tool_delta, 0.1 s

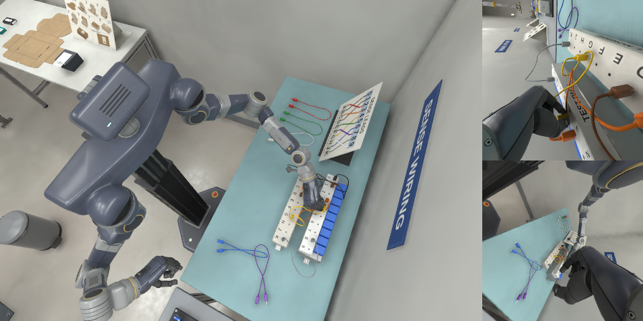R -309 874 39, 55 82 -16, 27 0 96, 14, tips 15 26 124, 15 68 125, 6 43 74, -10 40 66, -22 39 59. L 212 1108 307, 69 64 -34, 44 0 90, 0, tips 15 -39 124, 15 -60 127, 7 -45 63, -10 -43 56, -22 -42 51. Base. Camera 1222, -11 89 44, 99 12 0

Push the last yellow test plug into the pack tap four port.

R499500500500500500499t500500500i500500500m500500500r500500500l500500500 L503504505499501500500t504465481i510546474m500500500r500500500l500500500 B500500500
